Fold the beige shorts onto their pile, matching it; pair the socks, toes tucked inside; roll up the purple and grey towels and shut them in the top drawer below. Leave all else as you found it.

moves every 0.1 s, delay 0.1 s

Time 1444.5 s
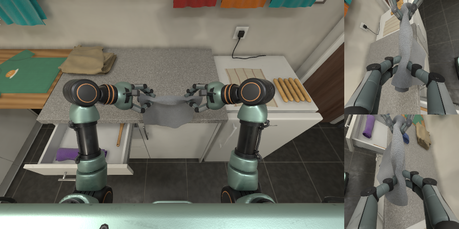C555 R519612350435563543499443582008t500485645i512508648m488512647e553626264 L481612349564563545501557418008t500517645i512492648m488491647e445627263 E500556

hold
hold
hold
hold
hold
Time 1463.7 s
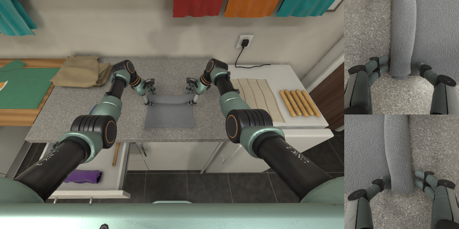C555 R525662393459591509499490600057t500462646i512537647m488536647e555594309 L474662390541591509501509400058t500538645i512464647m488463647e448597306 E500556

R500497495499500500500 L500497496499500500500
R500498495499500500500 L500498495
R500498495499500500500 L501498496499500500500
R500498495499500500500 L501498496
R500498495499500500500 L500498495
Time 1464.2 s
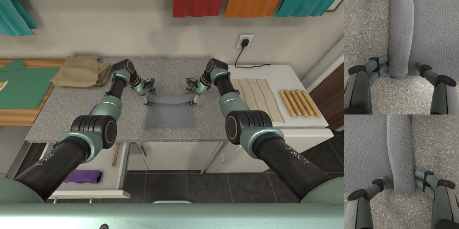C555 R525662391459591507499492600057t500462646i512537647m488536647e555595308 L475662389541591508501508400058t500538645i512463647m488463647e448598305 E500556

hold
R500497497
L500498498
hold
hold
hold
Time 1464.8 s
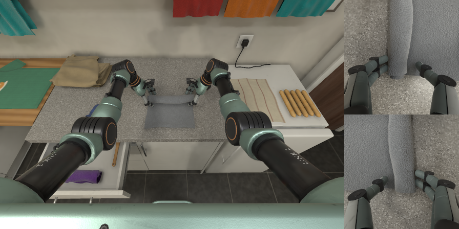C555 R525662391459591506499493600057t500462646i512537647m488536647e555596308 L475662389541591508501508400058t500538645i512463647m488463647e448599304 E500556

R500494498 L500494499
R500489498 L500488499
R500483498501500501500 L500482498
R500480496502500502500 L501480496501500499500
R499479492502500503500 L502479493502500498500
R497481489503500503500 L503481489503501497500
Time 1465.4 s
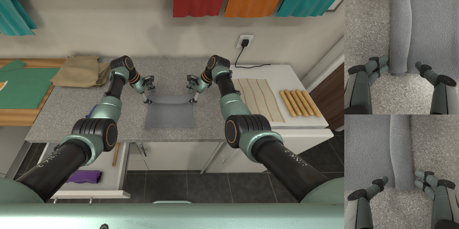C555 R525655390458590508499491600057t500462646i512537647m488536647e555600304 L475655388541591509502509400058t500538645i512463647m488463647e448601302 E500556

R495486485503499504500 L504486485503501497500
R494491480502499504500 L504491482503500497500
R495495479501499503500 L504495480502500497500
R496497479501500503500 L504497480
R496498478 L504498479500501498500
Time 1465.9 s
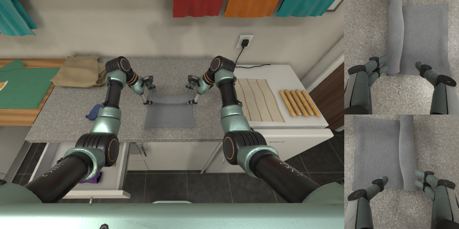C555 R523649382453587511499487599057t500462646i512537647m488536647e555610295 L477649381546588513502514401058t500538645i512463647m488463647e449611293 E500556

R496499479500500502500 L503498480500501498500
R497499486 L501499486
R499499494500499501500 L500499494500500499500
hold
L500500500
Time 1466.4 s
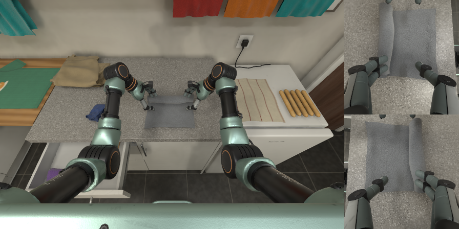C555 R522649376450586511499486599057t500462646i512537647m488536647e554614291 L478649374548587513501514401058t500538645i512463647m488463647e449614289 E500556

hold
hold
L500499499
hold
L500499500
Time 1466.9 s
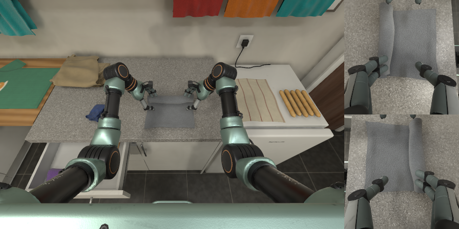C555 R522649376450586511499486599057t500462646i512537647m488536647e554614290 L478649375548587512501514401058t500538645i512463647m488463647e449614289 E500556

hold
hold
hold
R499499490t500505500i500495500m500495500 L501499490t500492500i500505500m500509500
R497500482500500501500 L503500482500500499500t500490500m500510500
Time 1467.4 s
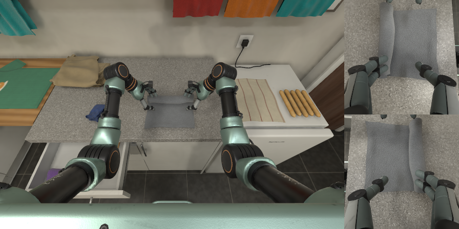C555 R522649375450586511499486599057t500462646i512537647m488536647e554614289 L478649375548587512501514401058t500538645i512463647m488463647e449615288 E500556

R496501477t500505500i500495500m500495500 L504501478t500495501i500505500m500505500
R497501477500499501500t500505500i500495500m500494500 L504501478500500499500t500495500i500505500m500504500
R497503478500499501500t500505500i500495500 L503502478500499499500i500506500
R497504479t500503499i500497499m500497499 L503504479499499499500t500496499i500503499m500504499
R497504479499499501500t500507499i500494499m500494499 L504505480499500499500t500499500i500503500m500501500
